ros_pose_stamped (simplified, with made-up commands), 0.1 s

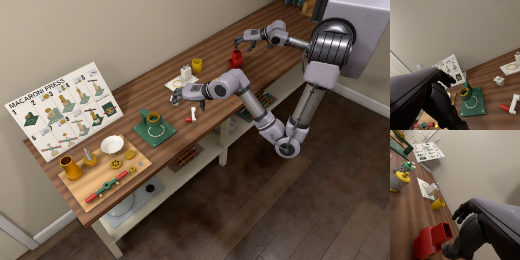R 455 -330 970, 43 -14 -89, 87 32 37, 57, tips 15 11 124, 24 83 126, 5 83 125, -11 40 66, -27 38 60. L 471 297 1083, 28 -8 -96, -96 -2 -28, 96, tips 15 12 123, 26 -105 124, 5 -106 125, -16 -106 122, -40 -102 103. Base. Camera 74 1025 1854, 31 -59 -75, -90 -43 -3
right_pose: {position: {x: 0.4548, y: -0.3295, z: 0.9696}, orientation: {x: 0.577, y: 0.783, z: 0.074, w: 0.221}}
right_gripper: {position: 0.0566}
right_thumb: {thumb_x: 0.0153, thumb_y: 0.0112, thumb_z: 0.1245}
right_index: {index_x: 0.0237, index_y: 0.0827, index_z: 0.1256}
right_middle: {middle_x: 0.0050, middle_y: 0.0829, middle_z: 0.1251}
right_ring: {ring_x: -0.0113, ring_y: 0.0404, ring_z: 0.0663}
right_little: {little_x: -0.0270, little_y: 0.0376, little_z: 0.0599}
left_pose: {position: {x: 0.4711, y: 0.2967, z: 1.0827}, orientation: {x: -0.704, y: 0.695, z: -0.129, w: 0.071}}
left_gripper: {position: 0.0960}
left_thumb: {thumb_x: 0.0150, thumb_y: 0.0120, thumb_z: 0.1231}
left_index: {index_x: 0.0259, index_y: -0.1054, index_z: 0.1244}
left_middle: {middle_x: 0.0050, middle_y: -0.1062, middle_z: 0.1253}
left_ring: {ring_x: -0.0161, ring_y: -0.1064, ring_z: 0.1217}
left_little: {little_x: -0.0397, little_y: -0.1020, little_z: 0.1032}
base: {forward: 0.0000, left: 0.0000, turn_left: 0.000}

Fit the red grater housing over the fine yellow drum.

right_pose: {position: {x: 0.4560, y: -0.3338, z: 0.9702}, orientation: {x: 0.626, y: 0.752, z: 0.114, w: 0.171}}
right_gripper: {position: 0.0568}
right_thumb: {thumb_x: 0.0154, thumb_y: 0.0109, thumb_z: 0.1245}
right_index: {index_x: 0.0238, index_y: 0.0825, index_z: 0.1256}
right_middle: {middle_x: 0.0050, middle_y: 0.0829, middle_z: 0.1250}
right_ring: {ring_x: -0.0114, ring_y: 0.0404, ring_z: 0.0666}
right_little: {little_x: -0.0270, little_y: 0.0374, little_z: 0.0602}
left_pose: {position: {x: 0.4710, y: 0.2967, z: 1.0828}, orientation: {x: -0.704, y: 0.695, z: -0.129, w: 0.071}}
